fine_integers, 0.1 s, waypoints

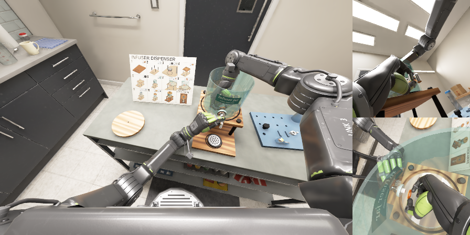R 484 -231 171, -63 -35 -69, 18 80 -57, 10, tips 17 29 106, 18 64 108, 6 44 68, -10 41 60, -22 40 54. L 417 -200 173, 27 -96 1, 2 0 -100, 4, tips 15 -35 123, 16 -64 126, 6 -45 62, -10 -43 56, -22 -42 51. Base. Head 0 52. Camera 98 -2 599, 62 0 -78, 0 -100 0
48447,-23057,17101,-4837,-23965,6772,1013,1746,2900,10631,1756,6427,10777,616,4401,6774,-1012,4139,5976,-2184,3993,5446,41691,-19973,17256,-2660,20628,-20730,441,1466,-3488,12283,1560,-6358,12598,636,-4501,6242,-1006,-4310,5571,-2191,-4161,5107,0,0,0,5,8995

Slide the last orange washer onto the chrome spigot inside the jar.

48473,-23035,17104,-4787,-24124,6751,681,1768,3036,10486,1860,6150,10725,619,4377,6641,-963,4114,5831,-2142,4029,5407,41781,-19947,17117,-2755,20707,-20674,0,1566,-3488,12283,1560,-6258,12598,634,-4503,6233,-1019,-4340,5550,-2153,-4160,5106,11,67,4,-16,8832
